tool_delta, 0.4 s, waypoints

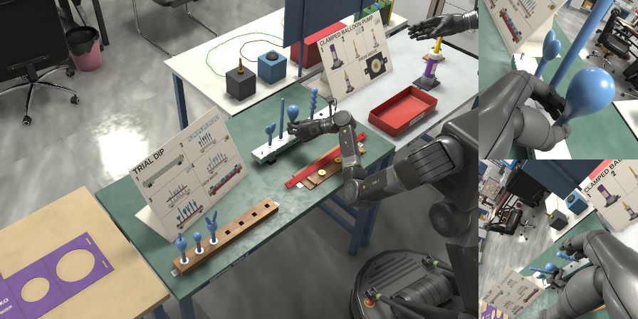R 605 880 1463, -88 19 -43, -34 38 86, 96, tips 15 -12 123, 21 106 124, 4 106 125, -13 107 122, -28 104 102. L 182 1281 1446, -50 48 72, 81 -4 58, 9, tips 15 -34 125, 24 -57 126, 7 -59 126, -11 -43 56, -22 -42 51. Base. Camera 1376, -2 71 70, 100 3 0

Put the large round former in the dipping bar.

R500500500500500500500 L479483454500500500507t500504500i500495500m500495500r500501501l501501501 B500500500
